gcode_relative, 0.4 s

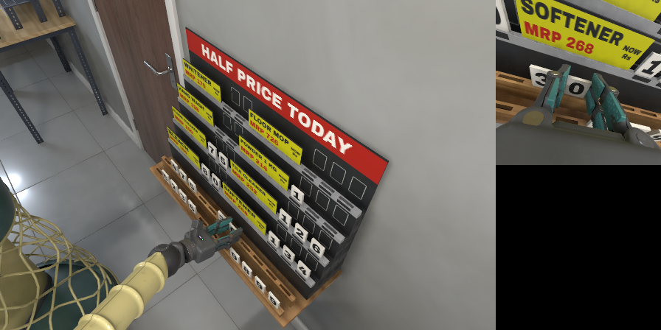R 792 166 84, 61 71 -34, 76 -65 0, 39. Base. Camera 939 -358 989, -11 66 -74, 99 17 -1

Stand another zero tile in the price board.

G91 G1 X0.5 Y-0.4 Z6.5 A0.0 B0.0 C0.0 S30.0
